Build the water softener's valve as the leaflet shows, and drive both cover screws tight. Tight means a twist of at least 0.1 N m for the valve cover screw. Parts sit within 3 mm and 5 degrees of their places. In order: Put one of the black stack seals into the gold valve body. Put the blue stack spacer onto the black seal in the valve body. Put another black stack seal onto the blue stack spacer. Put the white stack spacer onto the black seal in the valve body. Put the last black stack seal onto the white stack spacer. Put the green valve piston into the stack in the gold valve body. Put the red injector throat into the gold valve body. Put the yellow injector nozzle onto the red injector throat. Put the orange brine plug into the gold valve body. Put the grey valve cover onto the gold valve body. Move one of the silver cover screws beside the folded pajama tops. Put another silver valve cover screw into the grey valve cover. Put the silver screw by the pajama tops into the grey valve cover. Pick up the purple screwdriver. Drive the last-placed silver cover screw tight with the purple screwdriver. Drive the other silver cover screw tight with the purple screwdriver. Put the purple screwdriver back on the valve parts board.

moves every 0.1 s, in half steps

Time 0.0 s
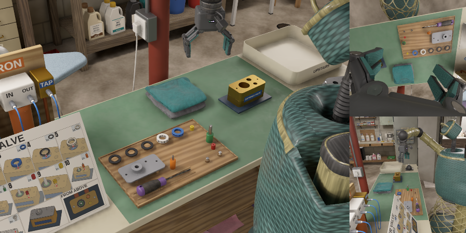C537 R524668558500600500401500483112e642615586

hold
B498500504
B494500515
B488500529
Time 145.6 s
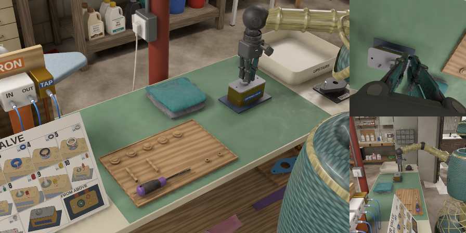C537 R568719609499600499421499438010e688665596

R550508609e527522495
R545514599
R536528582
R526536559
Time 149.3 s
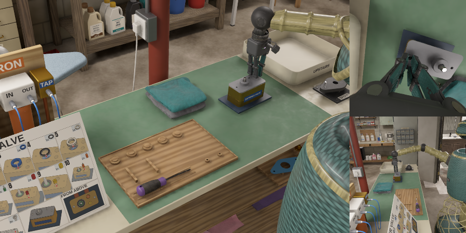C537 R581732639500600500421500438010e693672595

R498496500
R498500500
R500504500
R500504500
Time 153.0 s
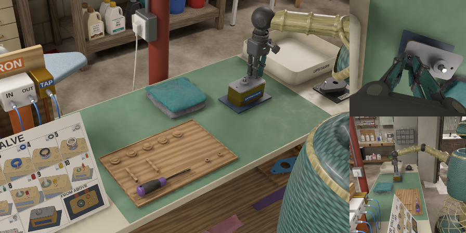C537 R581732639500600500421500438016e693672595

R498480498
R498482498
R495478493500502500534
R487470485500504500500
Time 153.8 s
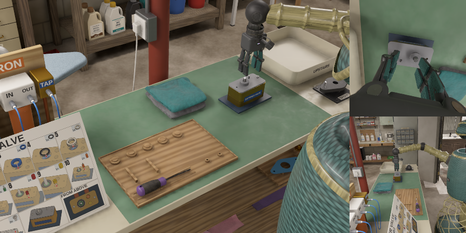C537 R573721628500600502414502449050e689667596

R422488394506534499500
R419496388506536501500
R417498387506536501500e426472513
R417500385504536500500
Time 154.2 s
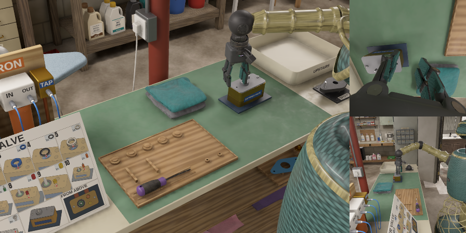C537 R555719601503600508403505476050e675660598

R417500385504536500500
R417498385506536501500
R417500385506536501500e389466501
R417500385504536500500
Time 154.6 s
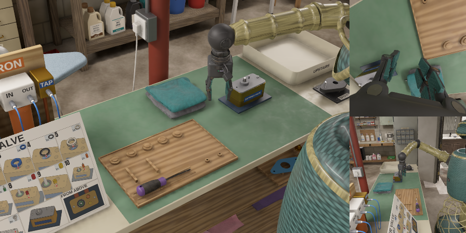C537 R537719577506599511400506503050e653652599

R417500385504536500500
R417500385506536501500
R417498385506536499500
R419498388504536500500e371472465
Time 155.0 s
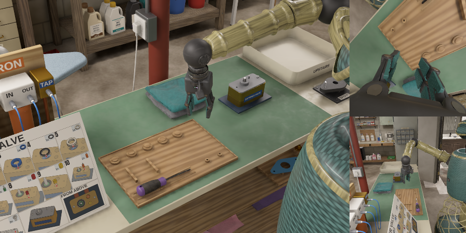C537 R522719555510599514404506527050e626643594

R419500386504536500500
R419500386504536500500
R417498385506536501500
R419498386506536501500
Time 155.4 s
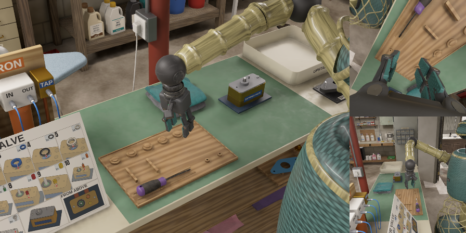C537 R503719528515598515417504555050e598637582

R421502388506536501500
R420506390506536501500
R424514396504534500500e393502425
R433528405504532500500e404514430
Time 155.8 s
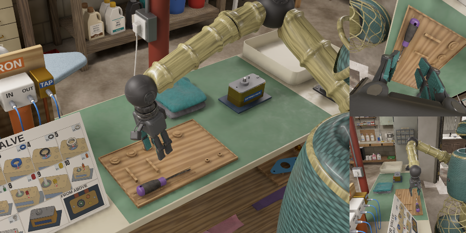C537 R487722505520597515434502575050e573634565

R447546425504526500500
R461558446502516500500
R475560467500508502500
R487554485500504502500
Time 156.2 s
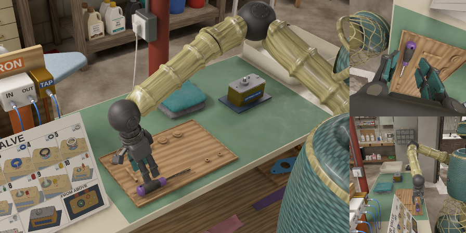C537 R479734494521597515443500582050e558639555

R497540494
R500524498
R500510500
R500502502
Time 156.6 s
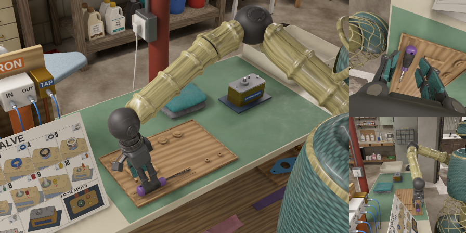C537 R479738494521597515443500582050e556642554

hold
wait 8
R502500500
hold
R500500500
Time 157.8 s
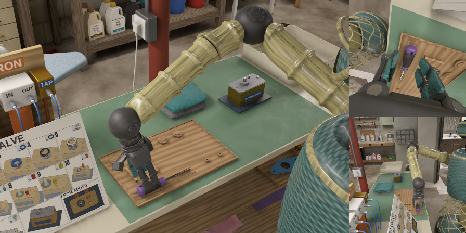C537 R479738494521597515443500582050e557642555

hold
hold
R500494500
R500486502
R501468506
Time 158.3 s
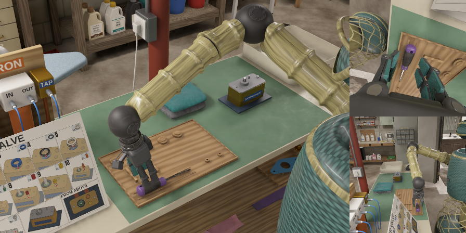C537 R479736494521597515443500582050e557642554

R505452515500498500495
R511440531500494500500
R519436550498488500500
R525444575496478500500
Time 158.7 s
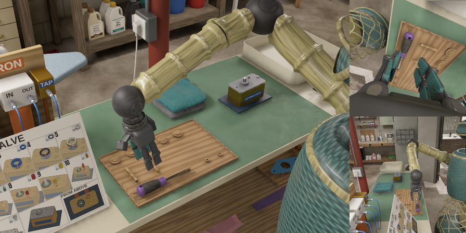C537 R482723502520597515438501578045e564636558

R533460596494468501500
R537480612492460501500
R540492621492456501500
R542500623494456499500
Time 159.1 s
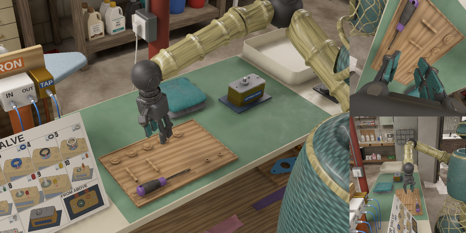C537 R490719527514598514417504556045e582638574

R542500627494458499500
R542500625494460499500
R542500627494460501500
R542500627494460501500e593536551
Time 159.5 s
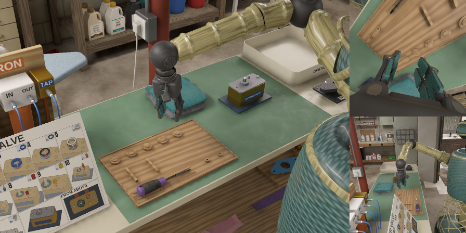C537 R498719554509599513404505528045e602643587

R544500627494458501500e590540547
R544502627494458499500
R544502627494458499500
R542500625494460501500
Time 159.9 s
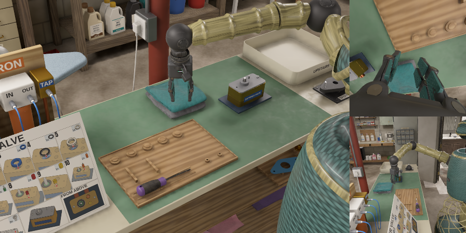C537 R507720581505599509400505497045e620651596

R542500625494460501500
R544500625494458501500
R544500625494458499500
R542502623494458499500e545532512
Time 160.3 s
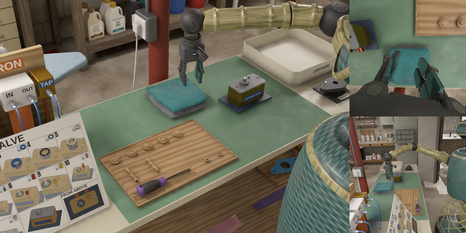C537 R516719608502600505406503467045e634658600

R541508619494458501500e537536512
R538520608494462501500e529538511
R533532594496466502500
R521546568498476500500
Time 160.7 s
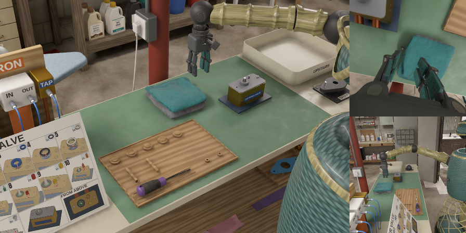C537 R524724631500600500418500443045e641666603

R513554548500486500500
R507552527500492500500
R505542513
R502526502502500500500
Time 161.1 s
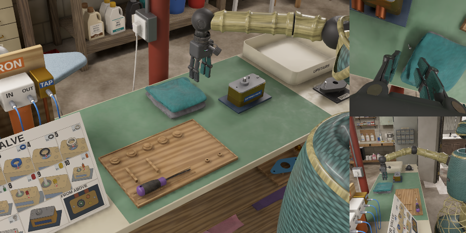C537 R526735636500600499421499439045e641671604

R500514498
hold
hold
R498500500
hold
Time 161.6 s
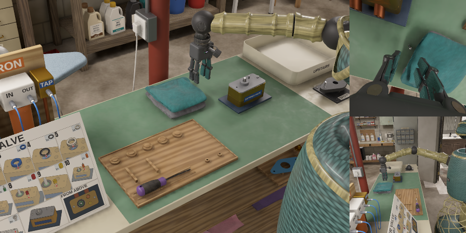C537 R526736636500600500421500439045e641672604

hold
hold
hold
R500500498500504500479
R502500498500512500500
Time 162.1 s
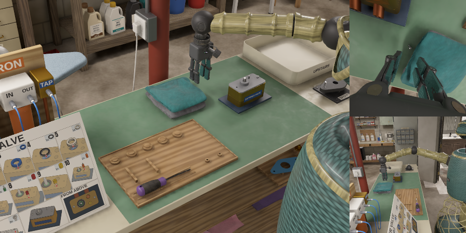C537 R526736636500600500419500441029e641672604

R504500496500526500500
R507500495500538500500
R509502493500552500500
R509502493500562500500
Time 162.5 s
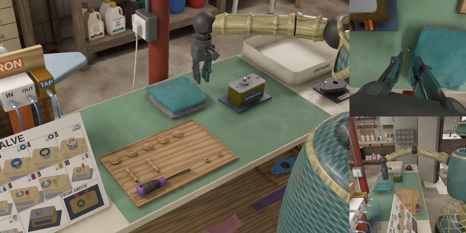C537 R527737635500600500405500469024e643671604

R511502493502568500500
R511504493502572500500
R513504491500574500500
R513504493500572500500
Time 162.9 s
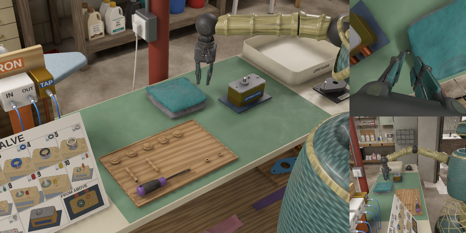C537 R530738634500600500402500522024e645669603

R513504493500572500500e514498499
R511504491500574500500e514500499
R511502491500574500500e512498499
R511502493500572500500
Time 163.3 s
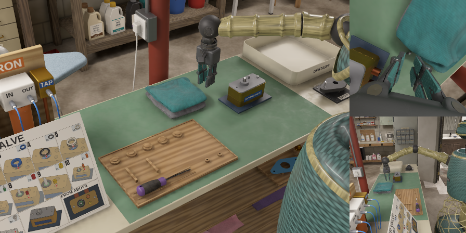C537 R533739632500600500428500569024e648668603

R513504493500572500500
R513504491500572500500
R511504493500568500500
R509502493500562500500
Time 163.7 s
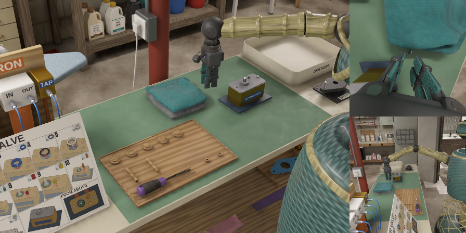C537 R535740631500600500472500596024e651667603

R509502495500548500500
R507502495500536500500
R504500496500524500500
R500500498500514500500
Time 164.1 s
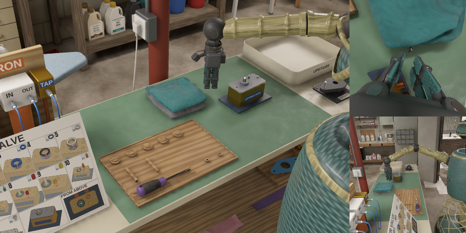C537 R536740630500600500496500600024e652665603

hold
hold
hold
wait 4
R500506500500500500490
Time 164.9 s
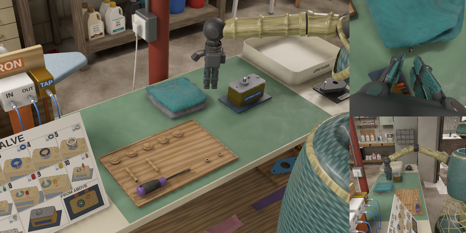C537 R536740630500600500497500600024e652665602

R502516500
R502528500
R502534498
R500536498
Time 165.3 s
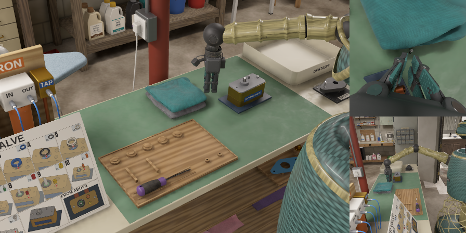C537 R537747631500600500497500600014e652667603

R500532500
R500526500
R500520498
R500516498
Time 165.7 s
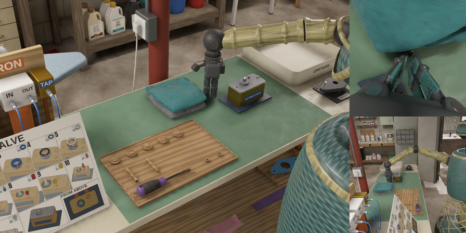C537 R537752631500600500497500600014e651670603

R500514500
R500512500
R500508500e500510502
Re500508502
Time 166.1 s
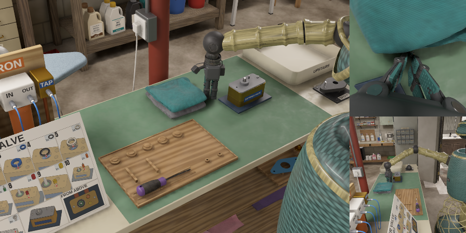C537 R537754631499600500497500600014e651671604

hold
hold
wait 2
R500504498500500498493
R500504498500500498493
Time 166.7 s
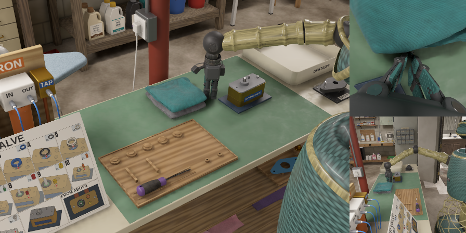C537 R537754631500600500497500600010e651671604

R500504498500500500493
R500502500500500500494
hold
hold
R500498500
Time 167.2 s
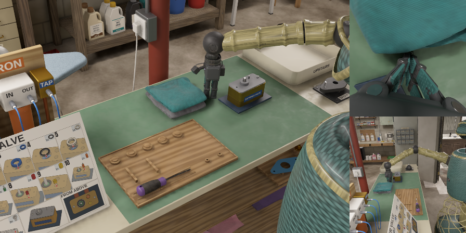C537 R537754631500600500497500600003e651671604

R500494500
R502486498
R502476498
R504466498
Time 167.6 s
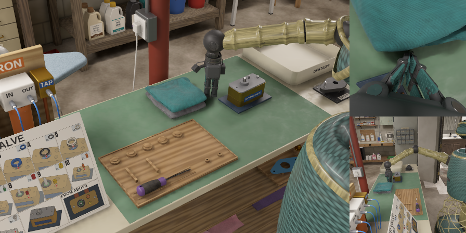C537 R537752631500600500497500600003e652670604

R504458498
R504454500
R504458500
R504466500
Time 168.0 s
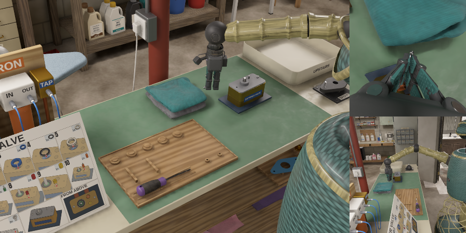C537 R538743631500600500497500600003e654666603

R502476498
R502488498
hold
R500498500
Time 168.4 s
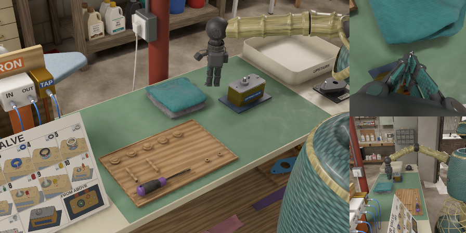C537 R539740631500600500497500600003e654665602

hold
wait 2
R500494498
R500486498
R502472498
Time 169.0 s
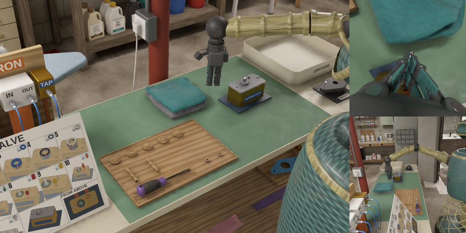C537 R539738631500600500497500600003e655664602

R506458497
R513446489500506500500
R522442484500514500500
R530450479500528500500e537484492
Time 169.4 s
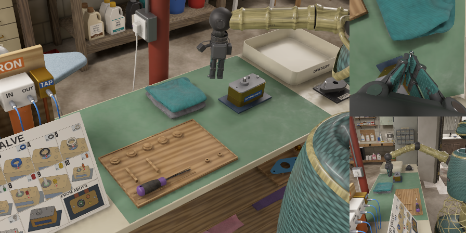C537 R542728629500600500502500600003e659660601

R539464474500540500500e543490492
R549478469500550498500
R558490463500558500500
R562496460500562500500
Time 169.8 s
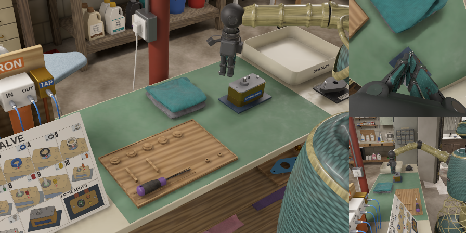C537 R552723622500600501537499593003e670658599

R564500458498560500500
R560500460498556500500
R556502463498552500500
R545500470500542498500
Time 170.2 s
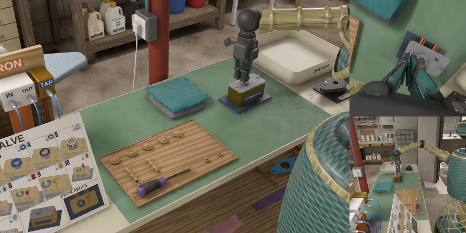C537 R566723614499600500572500570003e684658595

R532500479500530498500
R517500486500518498500
R509500493498510500500
R502500496
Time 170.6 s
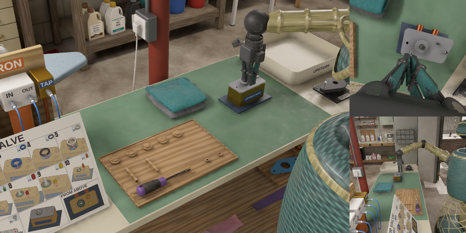C537 R571723611500600500582500558003e689658594

hold
hold
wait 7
R498498498
hold
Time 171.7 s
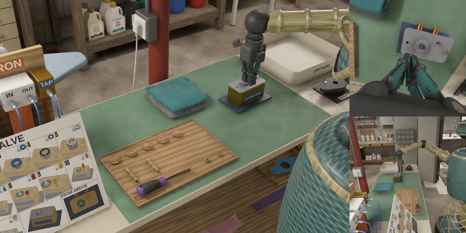C537 R571723611500600499582500557003e689658594

hold
hold
R499500492502508500500
R498502484502518500500
R497506472500532500500e502504500
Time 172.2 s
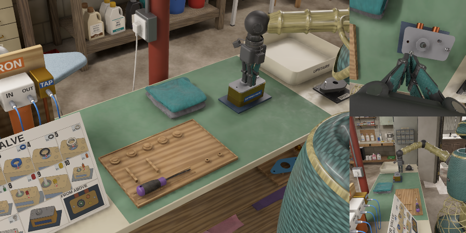C537 R570724609500600500585500552003e689658593

R496508459500544500500
R495512449500556500500
R493512445500562500500
R493514445500564500500
